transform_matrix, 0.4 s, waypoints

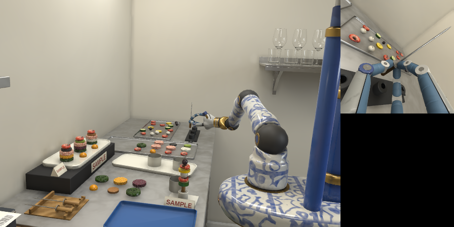R 415 -680 101, 93 -37 -8, -33 -89 32, 7, tips 0 -18 146, 8 4 146, -8 3 145. Base. Camera 236 1115 498, 17 -97 -20, -98 -18 4
matrix: 0.185 -0.330 0.926 0.415 0.268 -0.889 -0.371 -0.680 0.946 0.316 -0.076 0.101; gripper: 0.007; thumb: 0.000 -0.018 0.146; index: 0.008 0.004 0.146; middle: -0.008 0.003 0.145
base: 0.000 0.000 0.000

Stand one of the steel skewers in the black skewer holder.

matrix: 0.185 -0.330 0.926 0.415 0.267 -0.890 -0.371 -0.680 0.946 0.316 -0.076 0.101; gripper: 0.000; thumb: 0.000 -0.002 0.139; index: 0.001 -0.007 0.139; middle: -0.002 -0.005 0.141
base: -0.007 -0.068 0.000
